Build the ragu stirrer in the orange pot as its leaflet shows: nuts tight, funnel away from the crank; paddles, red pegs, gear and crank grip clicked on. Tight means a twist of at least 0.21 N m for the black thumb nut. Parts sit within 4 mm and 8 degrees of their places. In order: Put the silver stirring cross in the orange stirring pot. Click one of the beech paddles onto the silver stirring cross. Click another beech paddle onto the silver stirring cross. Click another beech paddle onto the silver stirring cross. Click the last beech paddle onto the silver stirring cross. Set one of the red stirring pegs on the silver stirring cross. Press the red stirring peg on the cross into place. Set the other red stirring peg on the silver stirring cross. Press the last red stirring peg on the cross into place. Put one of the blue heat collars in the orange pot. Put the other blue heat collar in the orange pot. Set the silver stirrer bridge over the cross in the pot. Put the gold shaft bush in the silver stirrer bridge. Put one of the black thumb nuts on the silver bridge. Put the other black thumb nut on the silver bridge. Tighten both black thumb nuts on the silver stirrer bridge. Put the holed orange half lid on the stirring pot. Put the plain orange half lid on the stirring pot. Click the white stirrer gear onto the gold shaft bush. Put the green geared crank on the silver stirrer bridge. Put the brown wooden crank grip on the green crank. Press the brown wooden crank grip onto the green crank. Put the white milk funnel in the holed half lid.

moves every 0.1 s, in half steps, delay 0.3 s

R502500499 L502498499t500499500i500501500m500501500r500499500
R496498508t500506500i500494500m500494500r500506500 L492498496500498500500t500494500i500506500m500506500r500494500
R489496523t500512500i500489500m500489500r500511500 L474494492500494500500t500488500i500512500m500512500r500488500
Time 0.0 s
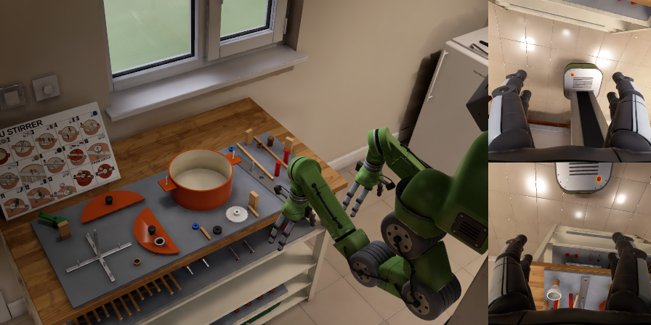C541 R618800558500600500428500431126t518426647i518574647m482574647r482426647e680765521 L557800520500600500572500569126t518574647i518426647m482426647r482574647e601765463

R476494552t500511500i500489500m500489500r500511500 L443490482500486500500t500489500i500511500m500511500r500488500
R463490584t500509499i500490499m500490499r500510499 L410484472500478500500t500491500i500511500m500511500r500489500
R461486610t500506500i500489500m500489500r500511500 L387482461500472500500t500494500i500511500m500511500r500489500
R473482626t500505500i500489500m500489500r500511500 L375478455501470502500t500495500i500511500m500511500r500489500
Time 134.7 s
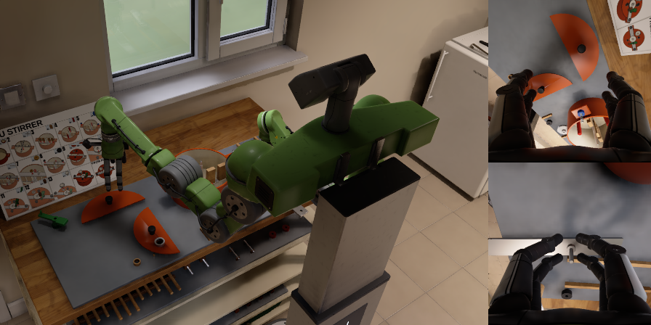C541 R540827612500600500434500575019t518483647i518517646m482520647r482480647e586788555 L414791567500600500492500600122t519569648i518431648m482431648r482569648e472748520

hold
R501490498e501478498 L503488499e499488502
R501472498e498462499 L503472499e496474502
R503460499e500456500 L504458498e499460502
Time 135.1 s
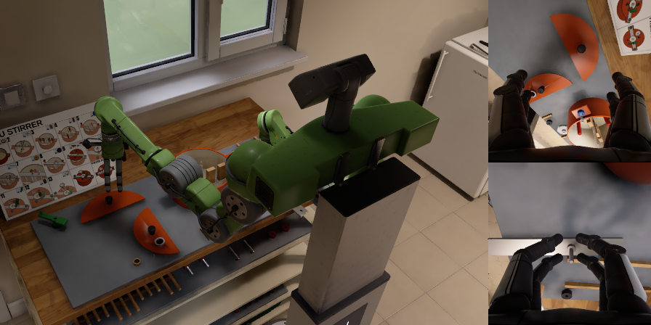C541 R540827612500600500434500575019t518483647i518517646m482520647r482480647e586788555 L414791567500600500492500600126t519574647i518427647m482427647r482574647e472748520

R504460498e499458502 L502458497e499460502
R503464499e499466502 L501464498e498466503
R503480499e498484503 L503480499
Re498496503
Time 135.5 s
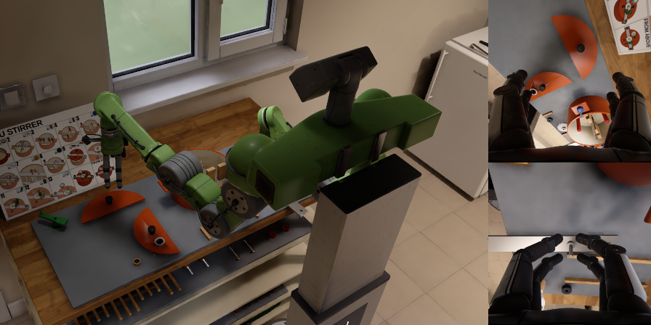C541 R540822612500600500434500575019t518483647i518517646m482520647r482480647e587781554 L414786567500600500492500600126t519574646i518427647m482427647r482574647e472743520

hold
hold
R501498498 L502496497
Lt500498500i500501500m500501500r500499500
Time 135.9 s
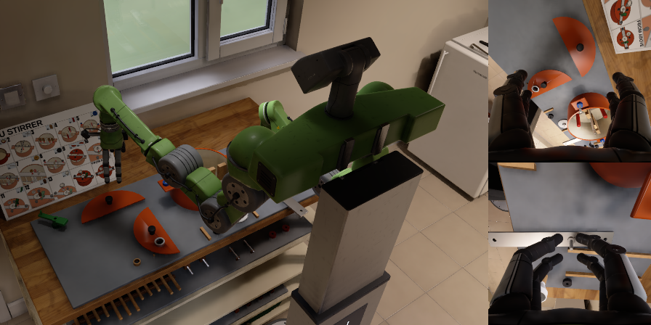C541 R540817612500600500434500575019t518483647i518517646m482520647r482480647e587777554 L414782567500600500492500600126t519574646i518427647m482427647r482574647e472739520

R508492503 L511500498500494500500t500493500i500506500m500506500r500493500
R516482511 L525504503500488500500t500488500i500511500m500511500r500488500
R536470529 L549510507500474500500t500489500i500510499m500511499r500489500
R555460550 L576516509500458500500t500491500i500510499m500510499r500489500
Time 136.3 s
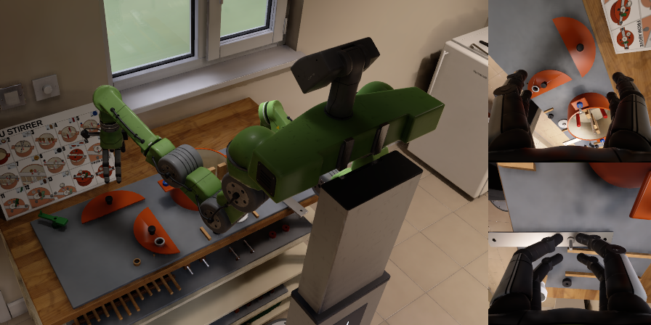C541 R540817612500600500434500575019t518483647i518517646m482520647r482480647e586777554 L414781567500600500492500600126t519574646i518427647m482427647r482573647e472739520

R572450564e502482518 L600522513500444500500t500494500i500510500m500511500r500489500e562534487
R582444571 L618526515500432500500t500495500i500512500m500512500r500489500
R584442575 L627528517498428499500t500495500i500512500m500512500r500489500
R582444575 L627530517499428497500t500494500i500511498m500512496r500489496
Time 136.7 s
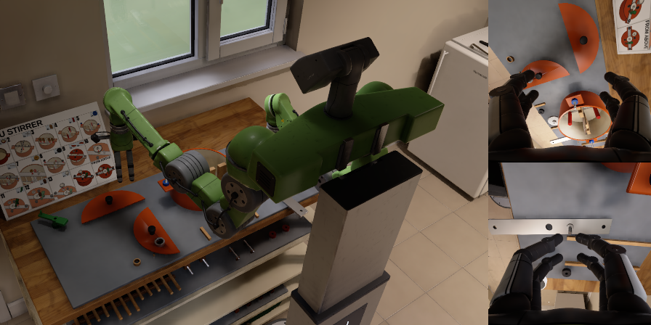C541 R546811618500600500434500575019t518483647i518517646m482520647r482480647e587773557 L423784569500600500472499596104t519560647i518440647m482440647r482560647e478744518

R578446573 L626532518499426497500t500492500i500512492m500512491r500489492
R572450564 L624532517499426497500t500491500i500512487m500513485r500488486
R555462547 L625532516499426497500t500491496i500510486m500504493r500495493
R535474531503500499500 L625532516499426497500t500491492i500504493m500503493r500496493
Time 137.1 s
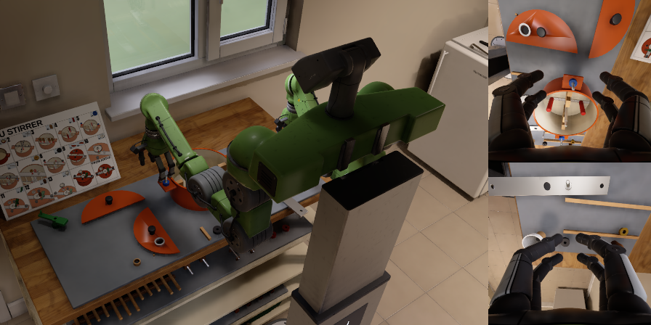C541 R564800635500600499434500575019t518483647i518517646m482520647r482481647e589764567 L449790572499600501428499569083t518553647i518454646m482455646r482546646e494754514

R517486514 L625530516499428497500t500491489i500502496m500502496r500497495
R506494502 L626532514499428497500r500497496
L625532516499426497500t500496494m500501499
Re499484494 L624532514499426497500t500497496
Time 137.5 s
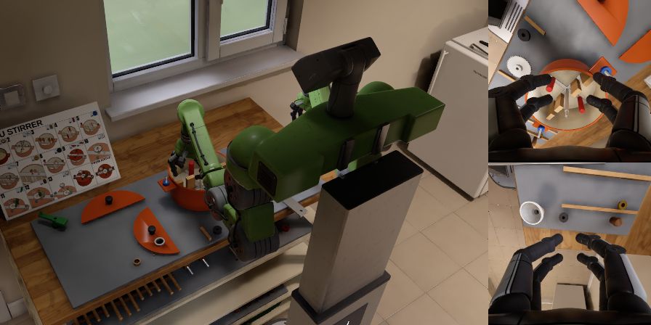C541 R576791646499600499434500575019t518483647i518517646m482520647r482481647e592756575 L476797577498600500402498521057t518541643i518468632m482466634r482535635e506763510

L615528513502434497500t500497498i500501500m500501500r500499500
L601524511502442497500t500497501i500506498m500506498r500494498
L574518509501456498500t500501500i500499500m500499500r500501500
L547510506499472497500t500500498m500498500r500502500
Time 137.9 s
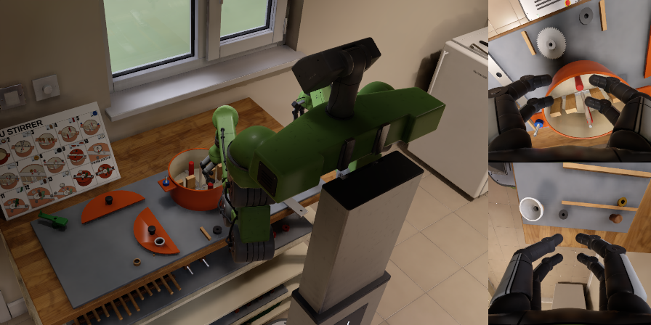C541 R577791647500600500434500575019t518483647i518517646m482520647r482481647e592754575 L503804580499600499406499466049t518534633i518468631m482468631r482532631e515769509

L523504501501486498500t500500497i500497501m500497501
hold
hold
hold
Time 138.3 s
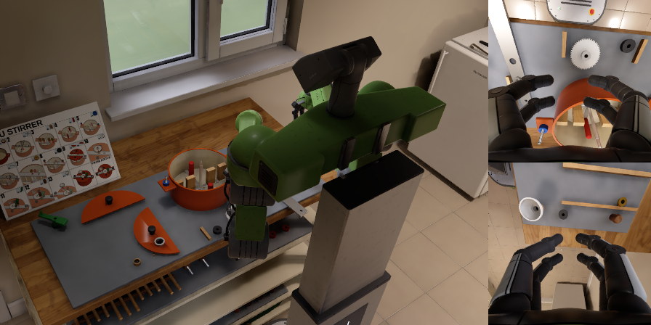C541 R577791647500600500434500575019t518483647i518517646m482520647r482481647e592754575 L520808583499600500422499437047t518533633i518469630m482469630r482531630e519773511

hold
L501498498
hold
R498496496 L500498500
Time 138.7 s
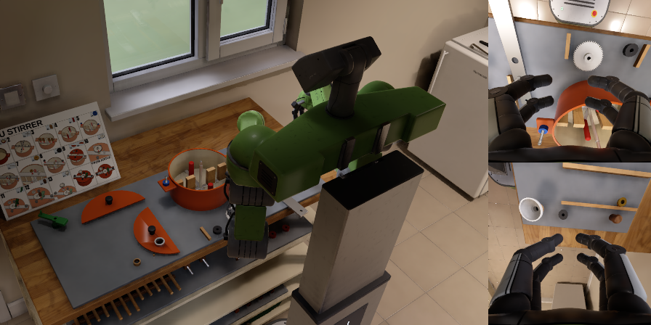C541 R577791647500600500434500575019t518483647i518517646m482520647r482481647e592754575 L521808583499600500423500436048t518532631i518468631m482468631r482532630e519773511

hold
R498498496
hold
hold
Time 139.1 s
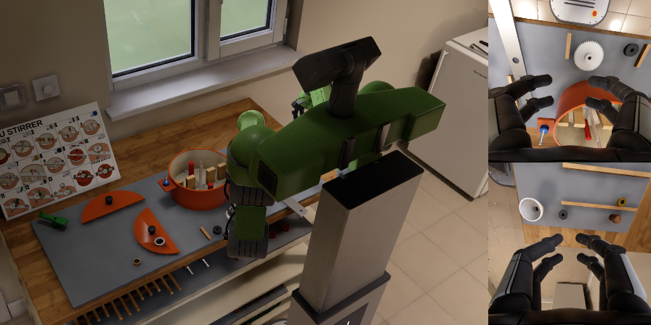C541 R577791647500600500434500575019t518483647i518517646m482520647r482481647e592753575 L521808583499600500423500436048t518532631i518468631m482468631r482532630e520773511

B500498500
B500490500
B501478500
B501466500
B501456499
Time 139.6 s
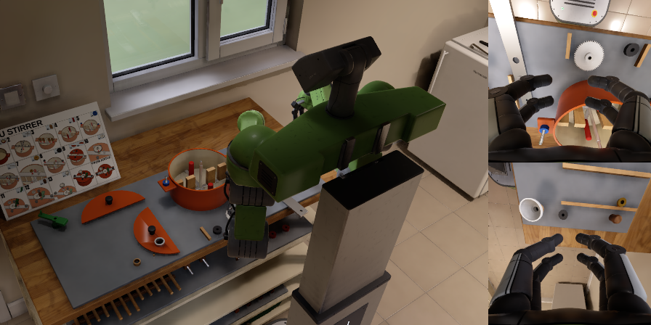C541 R577791647500600500434500575019t518483647i518517646m482520647r482481647e592753575 L521808583500600500423500436048t518532631i518468631m482468631r482532630e520773511

B501450499
B501450500
B501455500
B500463500
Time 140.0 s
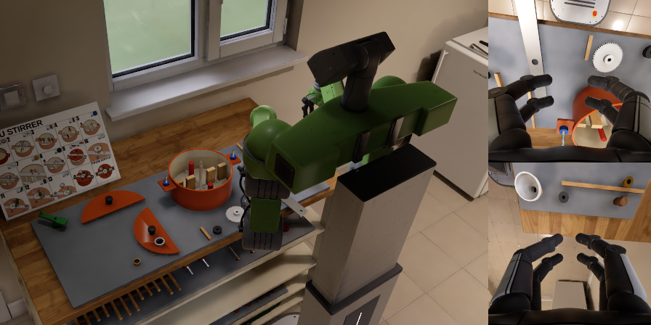C541 R590791656500600500434500575019t518483647i518517646m482520647r482481647e603754583 L534808593500600500423500436048t518532631i518468631m482468631r482532630e531773519

B500475500
B500488500
hold
hold
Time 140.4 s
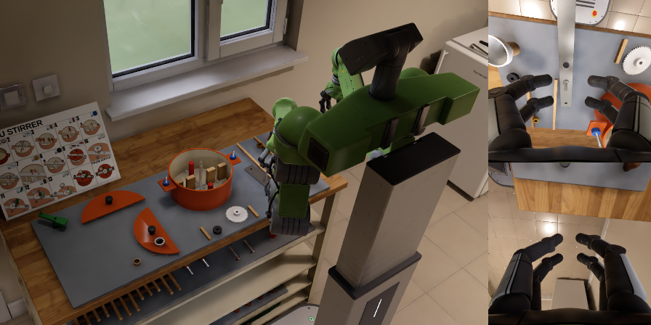C541 R606791667499600500434500575019t518483647i518517646m482520647r482481647e619753594 L550808604499600500423499436048t518532631i518468631m482468631r482532630e547773531

hold
hold
hold
hold
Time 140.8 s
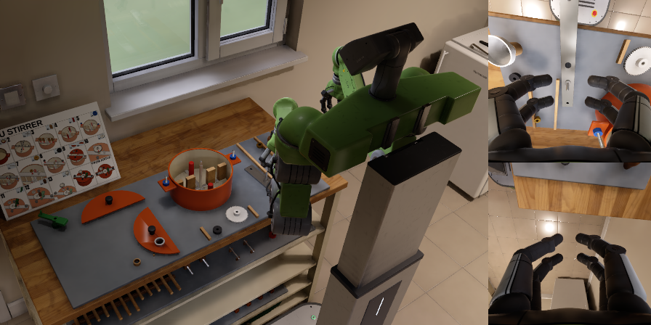C541 R606790667500600500434500575019t518483647i518517646m482520647r482481647e622753596 L550808604500600500423500436048t518532631i518468631m482468631r482532630e549773532

hold
hold
hold
L501518496
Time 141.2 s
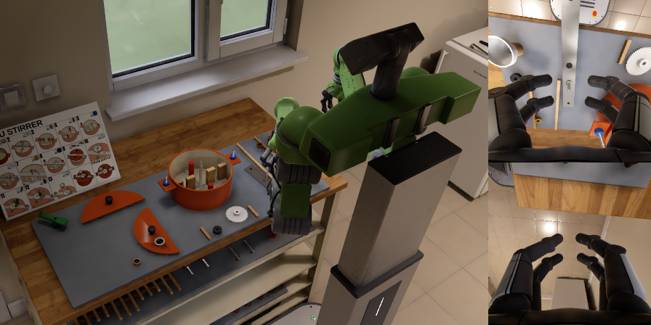C541 R607791668500600500434500575019t518483647i518517646m482520647r482481647e622753596 L551808605499600500423500436048t518532631i518468631m482468631r482532630e549773533

L502538497e500522493
L502546497e500522490
L502544497501500498500
L501526496
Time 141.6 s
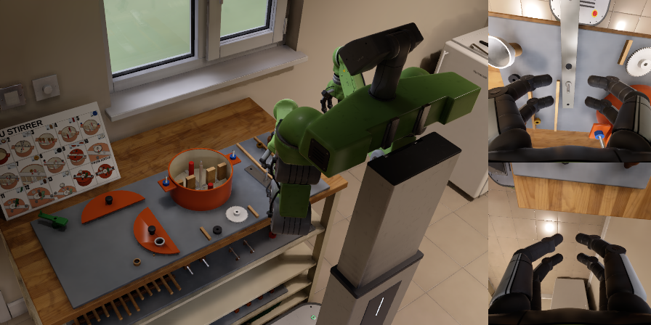C541 R606791668500600500434500575019t518483647i518517646m482520647r482481647e622753596 L551811604499600500423500436048t518532631i518468631m482468631r482532630e549775532

L498506496
hold
hold
hold
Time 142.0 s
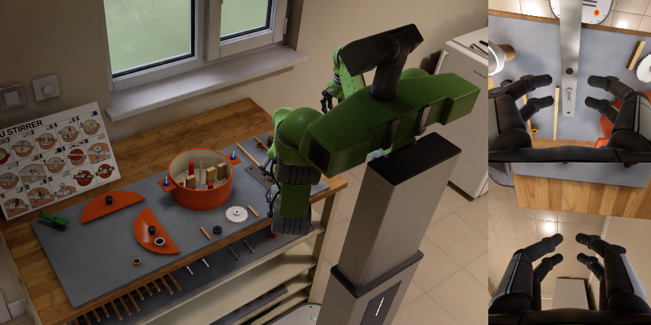C541 R607791668500600500434500576019t518483647i518517646m482520647r482481647e622754596 L551818604500600500423500436048t518532631i518468631m482468631r482532630e549779531

hold
hold
L498500496
hold
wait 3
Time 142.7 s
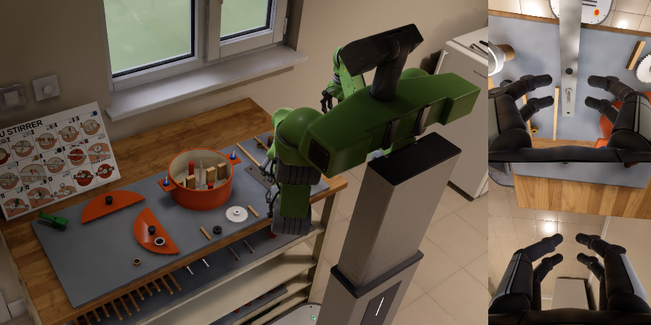C541 R607791668500600500434500575019t518483647i518517646m482520647r482481647e622754596 L551818604500600500423500436048t518532631i518468631m482468631r482532630e549779530

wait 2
L503516499498498499500
L504534501
L500546500
L499552497
L499554497
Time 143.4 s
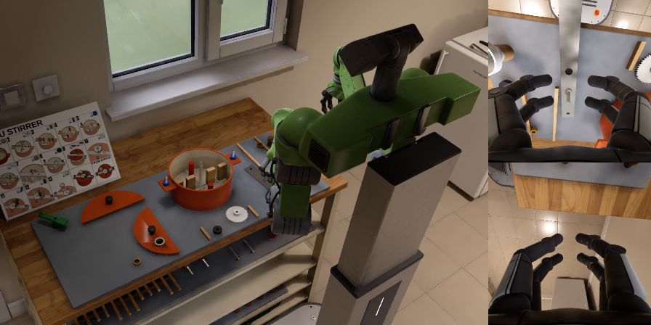C541 R607791668500600500434500575019t518483647i518517646m482520647r482481647e622754596 L551820604501600500424500435048t518532631i518468631m482468631r482532630e549780531

L499554497
L499548497e500510493
L501538496
L501522496
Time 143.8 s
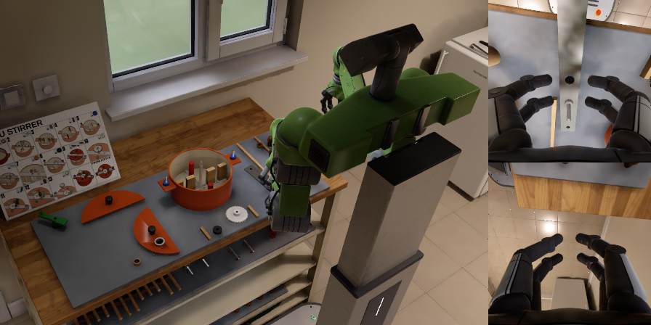C541 R607791668500600500434500575019t518483647i518517646m482520647r482481647e622754596 L551831604501600499424500435048t518532631i518468631m482468631r482532630e549786530

L499506497
hold
hold
Lt500496500i500505500m500505500r500495500
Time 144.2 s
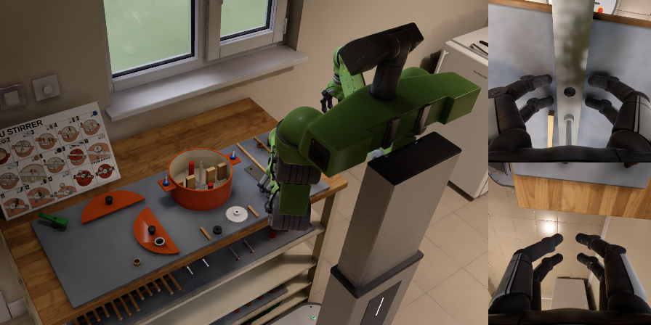C541 R607791668500600500434500575019t518483647i518517646m482520647r482481647e622753596 L551839604501600499424500435048t518532631i518468631m482468630r482532630e549787528

hold
Li500505500
Lt500495500i500505500m500505500r500495500
Li500505500m500505500r500495500
Lt500501500i500500501m500500501
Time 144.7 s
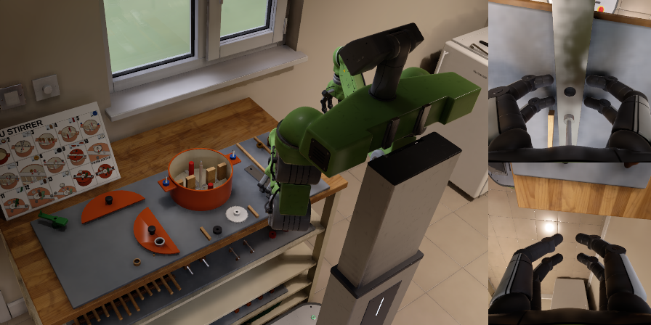C541 R607791668500600500434500575019t518483647i518517646m482520647r482481647e622753596 L551839604501600500424500435042t518529631i518471631m482471630r482530630e549787528

Lt500494497i500512495m500511495r500489496
Lt500485492i500523487m500523487r500478488
Lt500479489i500531480m500531480r500470481
Li500530482m500529482
Lm500529483r500471483
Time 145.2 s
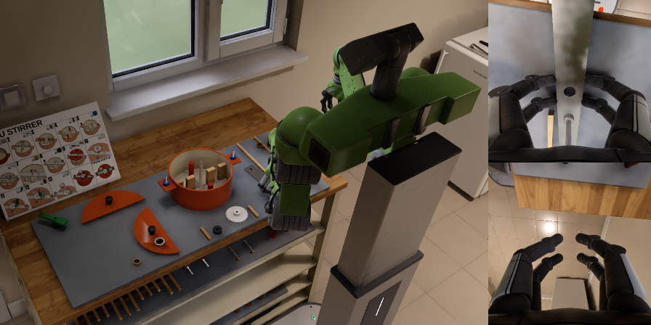C541 R607791668500600500434500575019t518483647i518517646m482520647r482481647e622753596 L551839604501600500424500435037t518527631i518474631m482474631r482526630e549787528

hold
hold
L499484497
L498468499502500501500
L488446499502506501500
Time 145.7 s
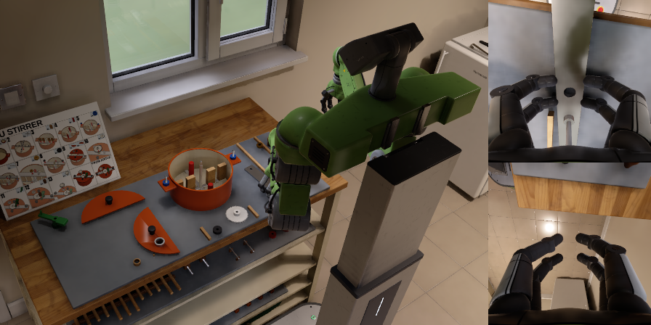C541 R607791668500600500434500575019t518483647i518517646m482520647r482481647e622753596 L551839604501600499424500435034t519525630i518475629m482475629r482525629e549787528

L475426497500516500500
L449416497500534500500
L424414494500552500500
L407410495500562500500
